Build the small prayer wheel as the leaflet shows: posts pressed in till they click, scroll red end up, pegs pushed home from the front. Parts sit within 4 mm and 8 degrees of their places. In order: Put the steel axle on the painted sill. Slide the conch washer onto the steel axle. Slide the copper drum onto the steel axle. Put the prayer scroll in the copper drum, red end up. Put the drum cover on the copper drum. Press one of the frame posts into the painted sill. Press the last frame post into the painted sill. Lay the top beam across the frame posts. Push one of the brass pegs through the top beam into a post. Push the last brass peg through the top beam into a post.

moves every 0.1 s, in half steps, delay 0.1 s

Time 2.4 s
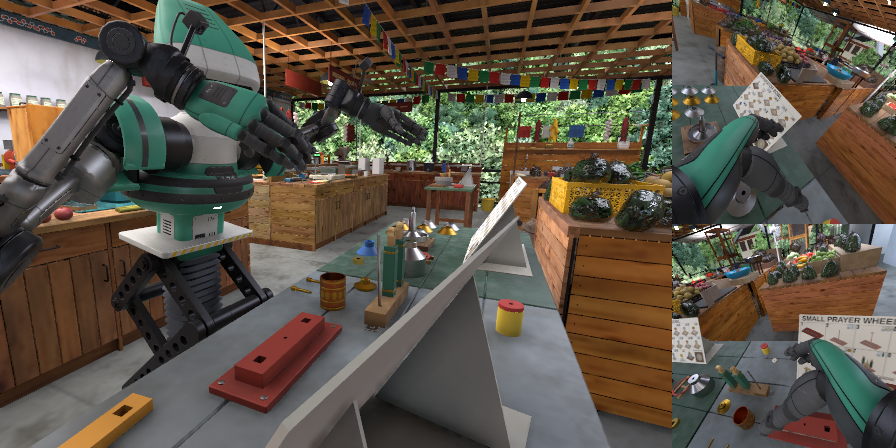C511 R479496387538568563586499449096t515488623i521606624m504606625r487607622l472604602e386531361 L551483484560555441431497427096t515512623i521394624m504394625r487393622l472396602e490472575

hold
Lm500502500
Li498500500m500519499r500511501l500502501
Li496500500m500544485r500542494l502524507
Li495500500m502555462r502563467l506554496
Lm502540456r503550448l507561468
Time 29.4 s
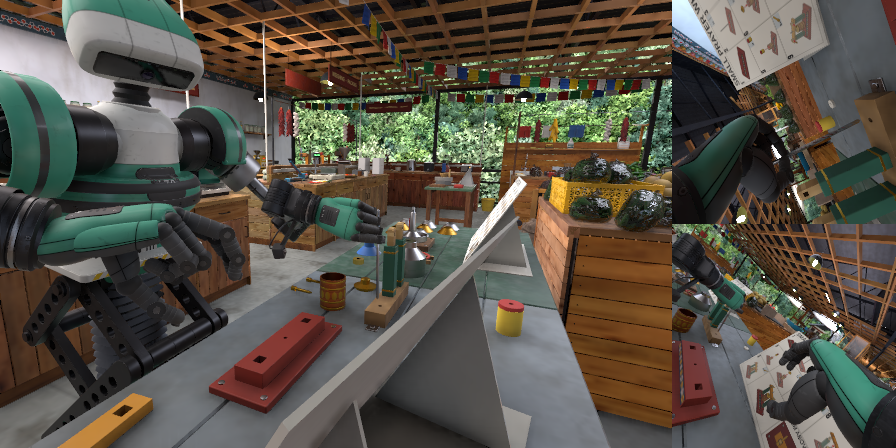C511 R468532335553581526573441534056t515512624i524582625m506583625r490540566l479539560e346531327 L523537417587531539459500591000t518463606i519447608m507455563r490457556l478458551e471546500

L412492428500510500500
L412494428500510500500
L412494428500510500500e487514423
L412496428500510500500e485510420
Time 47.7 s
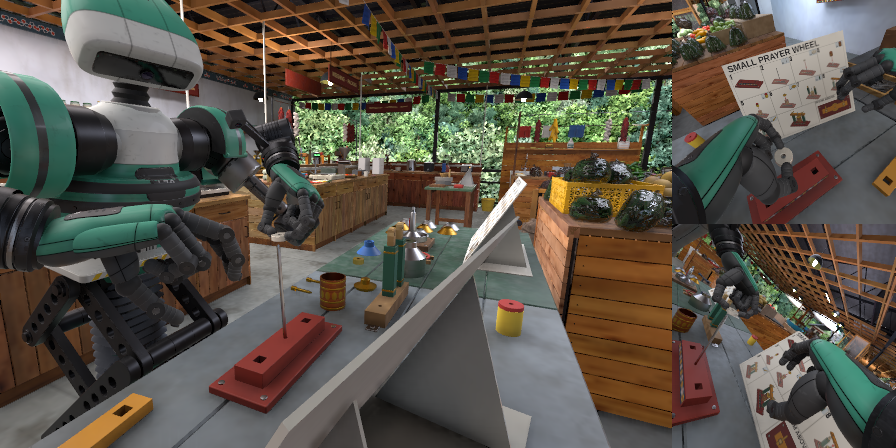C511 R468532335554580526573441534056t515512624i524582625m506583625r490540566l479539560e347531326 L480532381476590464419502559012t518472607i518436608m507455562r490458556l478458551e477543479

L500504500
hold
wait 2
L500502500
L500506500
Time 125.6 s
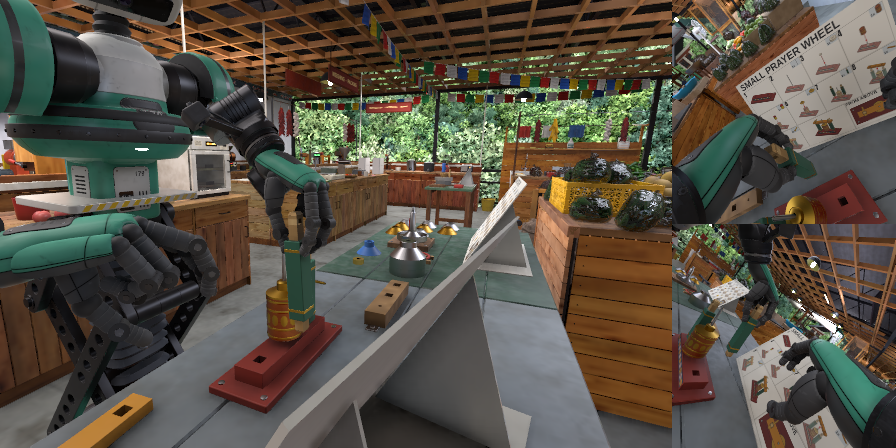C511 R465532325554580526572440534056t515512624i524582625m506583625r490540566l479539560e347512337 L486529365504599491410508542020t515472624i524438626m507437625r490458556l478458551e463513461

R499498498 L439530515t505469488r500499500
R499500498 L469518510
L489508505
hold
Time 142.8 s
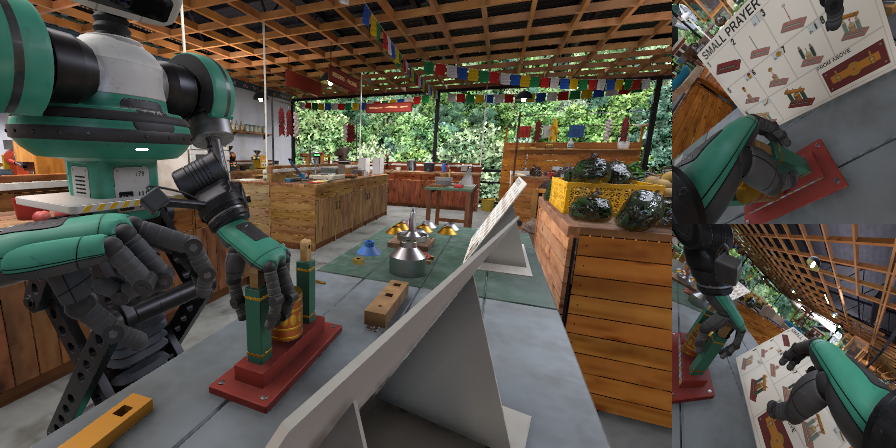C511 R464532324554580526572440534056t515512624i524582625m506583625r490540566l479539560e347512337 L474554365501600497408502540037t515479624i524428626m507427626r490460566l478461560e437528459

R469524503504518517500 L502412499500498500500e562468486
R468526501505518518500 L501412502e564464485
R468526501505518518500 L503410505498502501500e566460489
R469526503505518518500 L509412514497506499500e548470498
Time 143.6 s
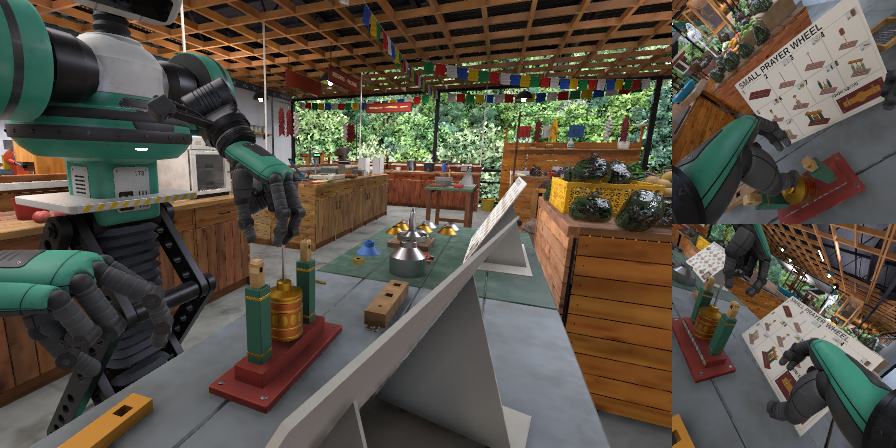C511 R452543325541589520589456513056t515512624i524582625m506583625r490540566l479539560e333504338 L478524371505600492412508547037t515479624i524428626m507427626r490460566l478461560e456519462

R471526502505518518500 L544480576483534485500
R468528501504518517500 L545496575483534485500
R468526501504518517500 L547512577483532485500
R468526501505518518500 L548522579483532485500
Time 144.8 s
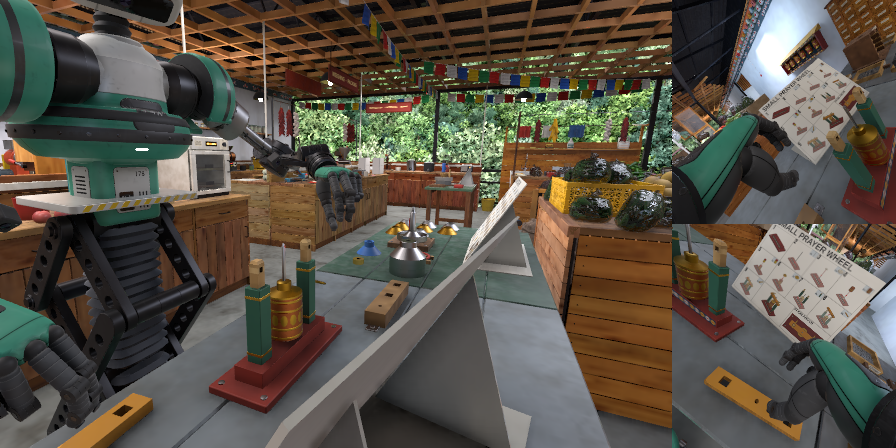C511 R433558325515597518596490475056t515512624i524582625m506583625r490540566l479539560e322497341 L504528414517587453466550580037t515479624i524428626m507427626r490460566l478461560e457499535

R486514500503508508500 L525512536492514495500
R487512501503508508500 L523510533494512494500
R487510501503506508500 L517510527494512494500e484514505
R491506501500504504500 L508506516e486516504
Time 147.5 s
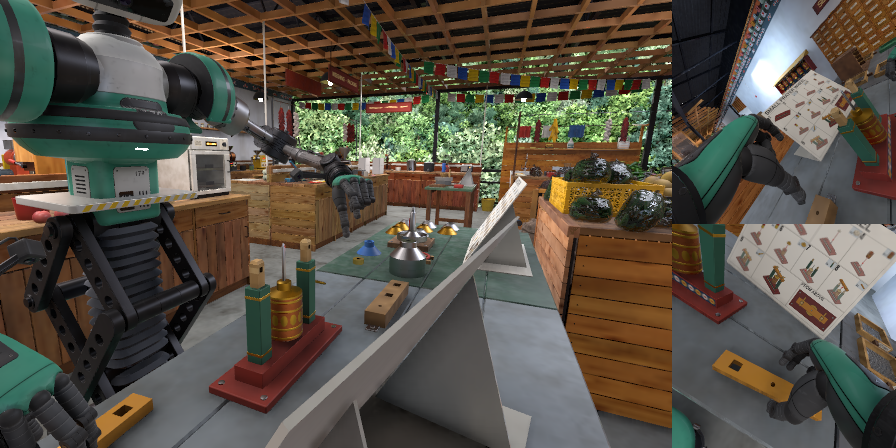C511 R431572328508598519594499467056t515512624i524582625m506583625r490540566l479539560e324502344 L510532424516582445481557580051t515501626i515413621m506456575r490460566l478461560e456491540

R502518506 Lt500499497i501510490
R499506503 Lt500495493i501510496
Lt501490485i501506499
Lt501489484i501505500
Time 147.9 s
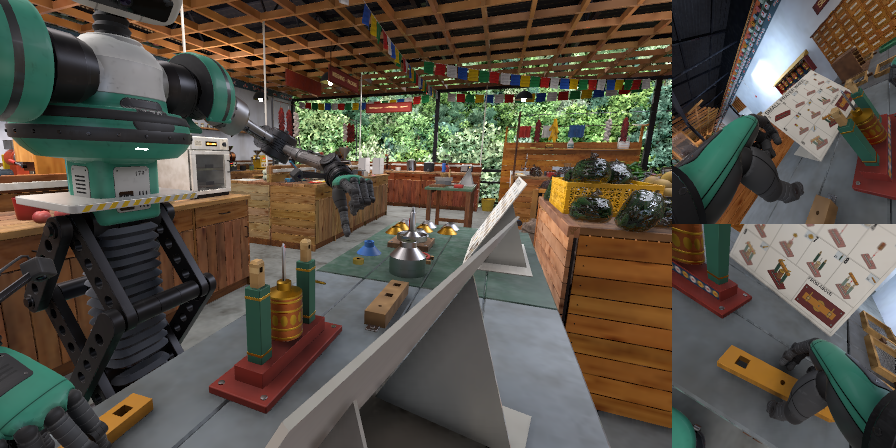C511 R432577330508598519594498467056t515512624i524582625m506583625r490540566l479539560e325505345 L510531424516582445481557580038t515494623i516427608m506456575r490460566l478461560e456491540

Lt501490488i501504500
Lt500490495
Rt500506500i500495500m500495500 Lt501490498
Lt500499499i500502499m500500499
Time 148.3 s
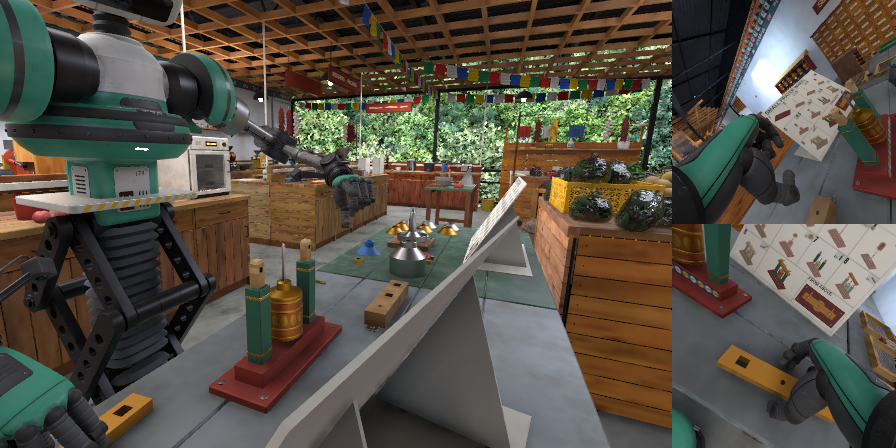C511 R432577330509598519594498467056t515512624i524582625m506583625r490540566l479539560e325505345 L510532424516582445481557580021t516480607i518433608m506456575r490460566l478461560e456491540

Ri500495500m500495500 Lt500497498i501507497m500500497r500500498l501499498
Rt500504500i500495500m500495500 Lt500499500i499500500m501500500r499500500l501500500
Rt500504500i500495500m500495500 Lt500497501m500500501r500500501
Ri500495500m500495500 Lt500499501i499499501r500500501
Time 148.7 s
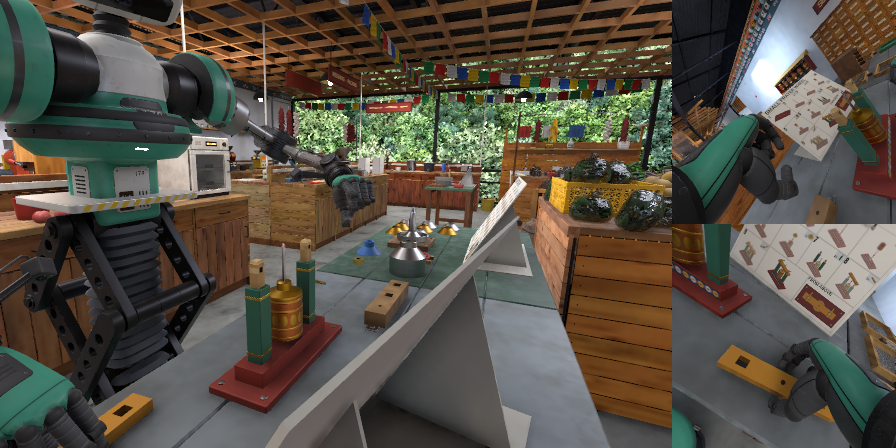C511 R431577330509598519594498467044t515518624i524576625m506577625r490540566l479539560e325505345 L510532424516582445481557580013t517475605i518437606m506456573r490460565l479461558e456491540

Rt500504500i500495500m500495500 Lt501494498i501506498m500500498r500499498l500500499
Rt500504500i500495500m500495500 Lt501498500i500499500m500500501r500499500l500499500
Rt500504500i500495500m500495500 Li500498501m500500501r500500501l500500501
Rt500504500i500497500m500496500 Ll500500501
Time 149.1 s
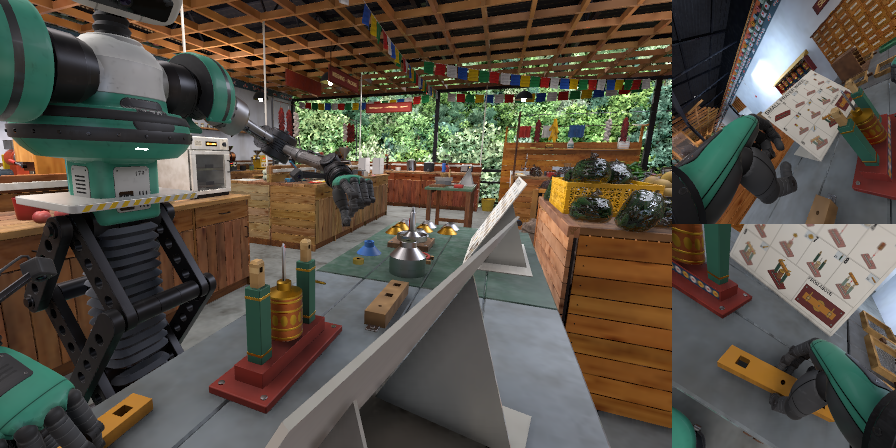C511 R431577330508598519594498467033t515522624i524570626m506571625r490540566l479539560e325505345 L510532424516582445481557580009t517471605i518438606m506457573r490459565l479461559e456491540

Rt499500500i500499500m501500500
Rt500508498i499496499m500497499r500500499l500500499
Rt501517496i499492498m500494498r500500497l500500497
Rt502522494i499489497m499490497l501500497
Ri499489497r500500497
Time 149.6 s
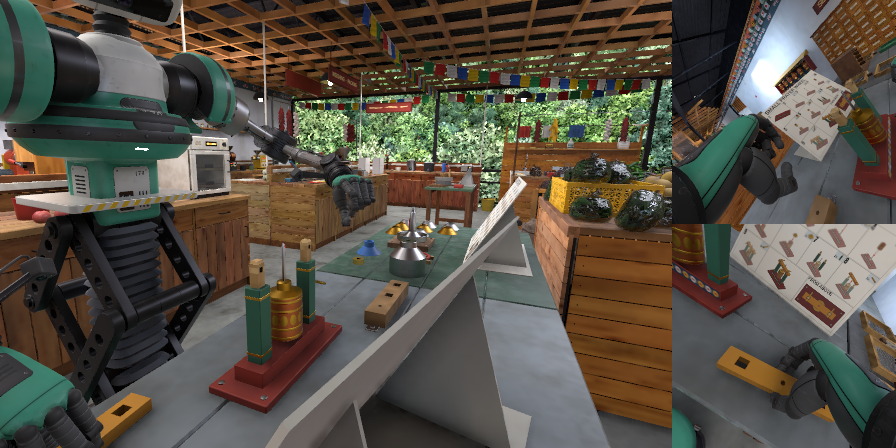C511 R431577330508598519594498467030t515524624i523568626m506569625r490540565l478539558e325505345 L510532424516582445481557580012t518472606i518434608m506456574r490460566l479461560e456491540

Rt502521494i499487496m499489496r500500497l501501498
Rl501500498
Ri498488497r500500497l500500498
Rm500490497r500500497l500500498
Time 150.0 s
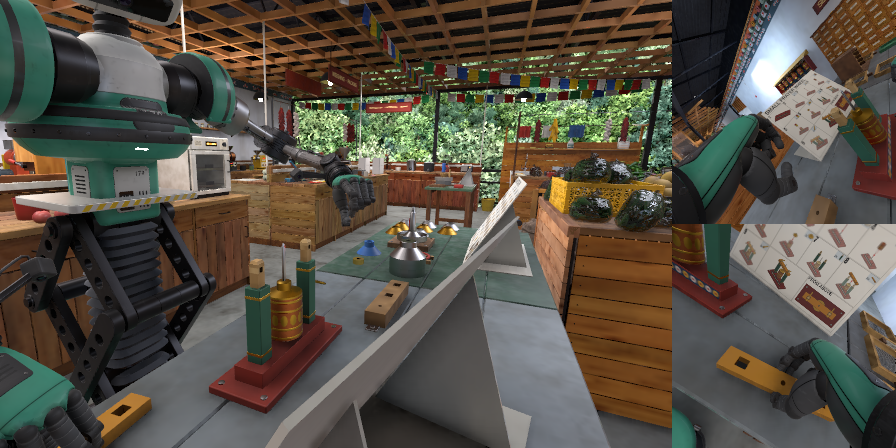C511 R431577330508598519594498467029t515524624i524567625m506568625r491540561l479540555e325505345 L510532424516582445481557580012t518472606i518434608m506456574r490460566l479461560e456491540

R500496500
R501476502r500501497l500501498
R506454506
R522436524500502500500
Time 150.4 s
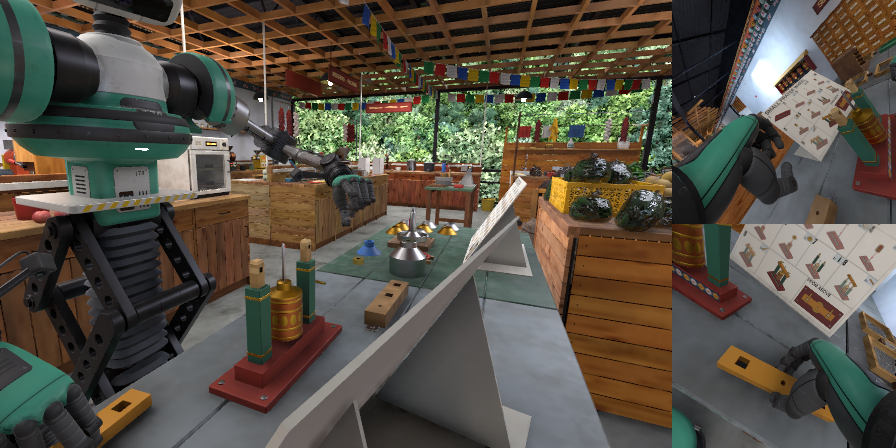C511 R432574330509598519594498467029t515524624i523568625m506568625r491541558l479540553e325504345 L510532424516582445481557580012t518472606i518434608m506456574r490460566l479461560e456491540

R538428545r499501499l500501499
R551426562500504500500
R556428569
R558430572500504500500r500501499
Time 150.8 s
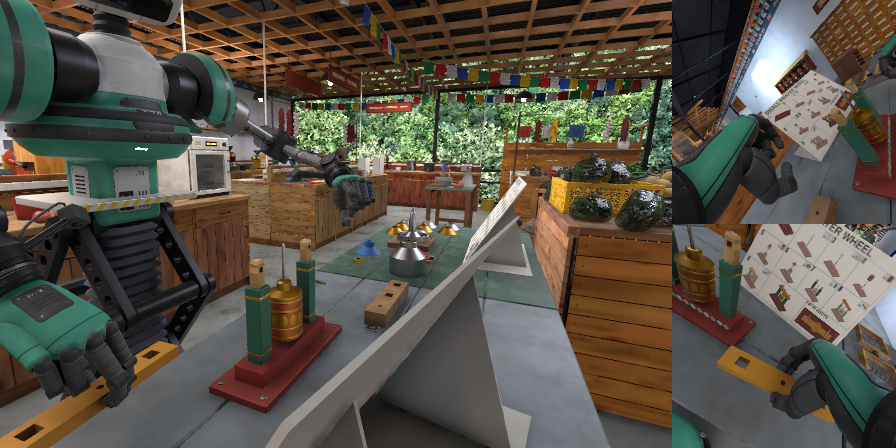C511 R439560339509598518594498465029t515524624i523568625m506568625r490542557l478541551e326506346 L510532424516582445481557580012t518472606i518434608m506456574r490460566l479461560e456491540

R559430574
R560430573501502502500
R560430573501502502500
R559430571502502499500
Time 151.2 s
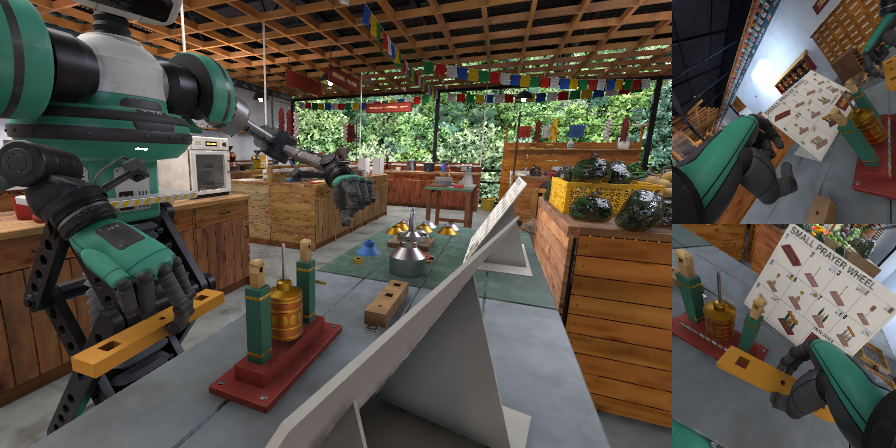C511 R450546354509598518593499463029t515524624i523568625m506568625r490542556l478541551e337514345 L510532424516582445481557580012t518472606i518434608m506456574r490460566l479461560e456491540

R558430572502502499500
R559428574502504499500
R559428574
R564432571500502500500
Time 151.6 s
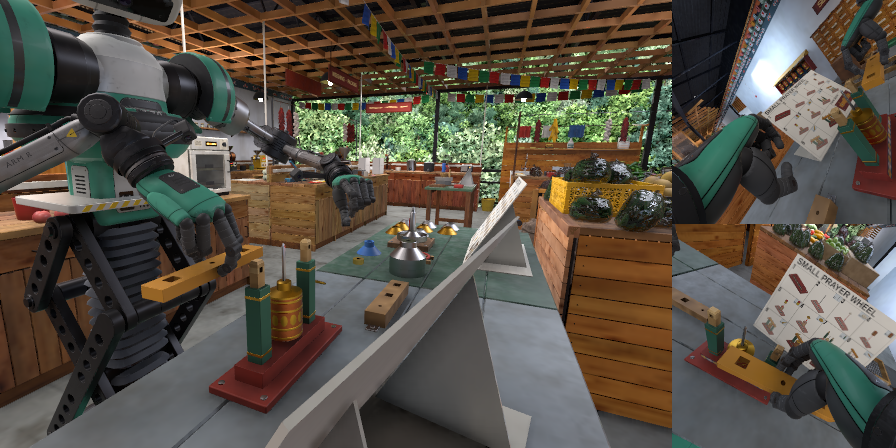C511 R462532369510598519592498461029t515524624i523568625m506568625r490542556l478541551e358523345 L510532424516582445481557580012t518472606i518434608m506456574r490460566l479461560e456491540

R570440565500502500500
R585460548500504500500
R595482527
R587500511500502500500
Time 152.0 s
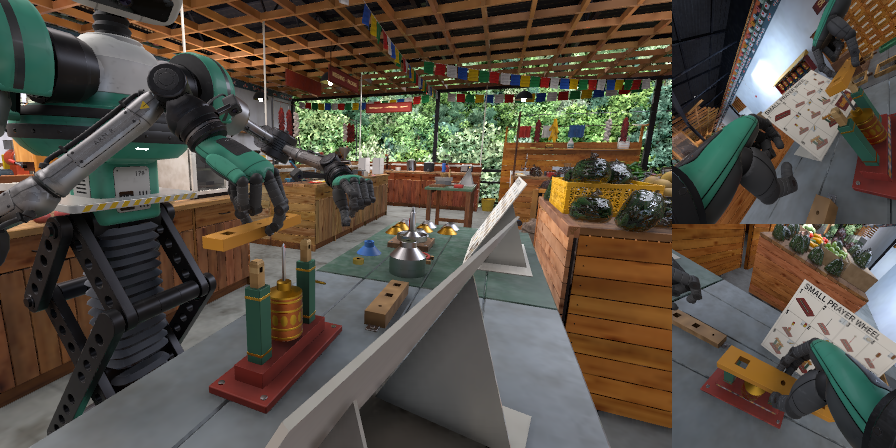C511 R477522381510598518591499459029t515524624i523568625m506568625r490542556l478541551e384525350 L510532424516582445481557580012t518472606i518434608m506456574r490460566l479461560e456491540

R568506502
R537506498
hold
hold
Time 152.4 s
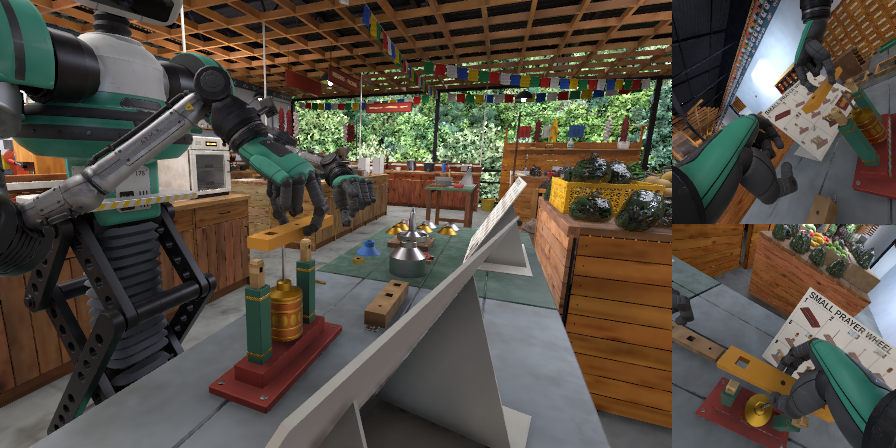C511 R488522382509598518591499459029t515524624i523568625m506568625r490542556l478541551e396523354 L510532424516582445481557580012t518472606i518434608m506456574r490460566l479461560e456491540

hold
hold
R500500500500502500500
R498500501
R484504508499502498500
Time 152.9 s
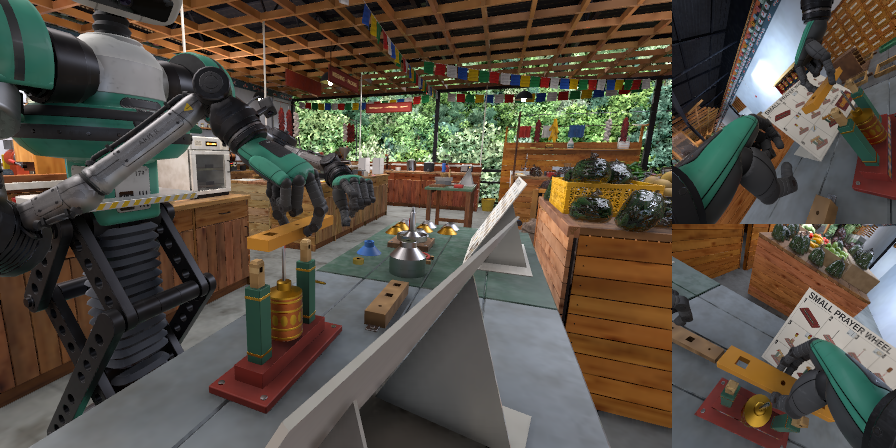C511 R488522381510598518591499458029t515524624i523568625m506568625r490542556l478541551e395523354 L510532424516582445481557580012t518472606i518434608m506456574r490460566l479461560e456491540

R470510512498502497500
R468516513
R480518510
R492512505
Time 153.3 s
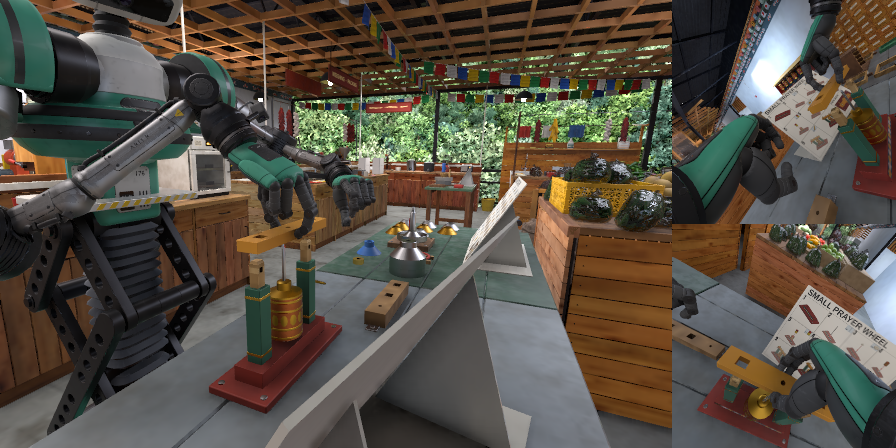C511 R484524383512598517590497457029t515524624i523568625m506568625r490542556l478541551e391525354 L510532424516582445481557580012t518472606i518434608m506456574r490460566l479461560e456491540

hold
hold
hold
hold
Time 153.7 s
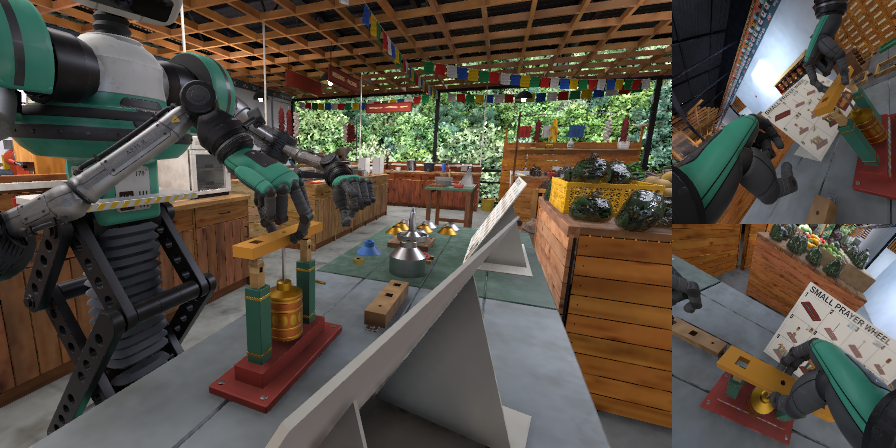C511 R483526384512598517590497457029t515524624i523568625m506568625r490542556l478541551e389526354 L510532424516582445481557580012t518472606i518434608m506456574r490460566l479461560e456491540

R499502498
R499506498498500501500
R499510498
R500508500
R499510498
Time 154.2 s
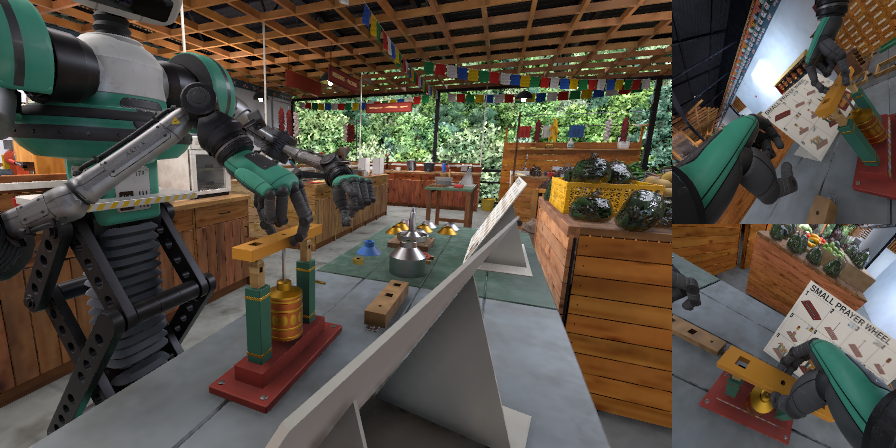C511 R483527384511598516590497457029t515524624i523568625m506568625r490542556l478541551e389526354 L510532424516582445481557580012t518472606i518434608m506456574r490460566l479461560e456491540

R498500501
hold
hold
hold
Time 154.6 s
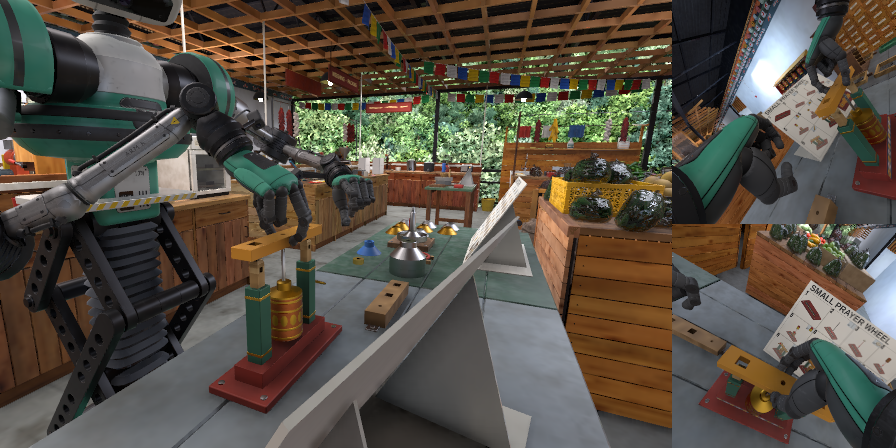C511 R483527384511598516590497457029t515524624i523568625m506568625r490542556l478541551e389526354 L510532424516582445481557580012t518472606i518434608m506456574r490460566l479461560e456491540

hold
hold
R498498501499500498500
R498496501
R498496504
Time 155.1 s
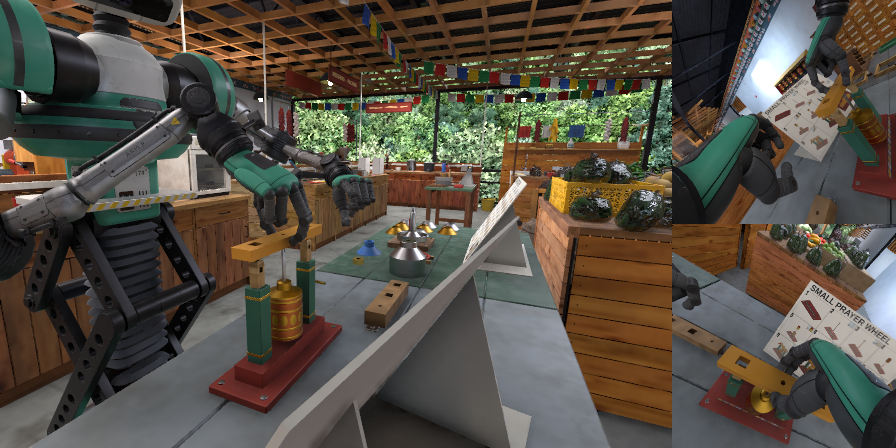C511 R483527384511598516590497457029t515524624i523568625m506568625r490542556l478541551e389526354 L510532424516582445481557580012t518472606i518434608m506456574r490460566l479461560e456491540

R499496506
hold
R499498503
hold
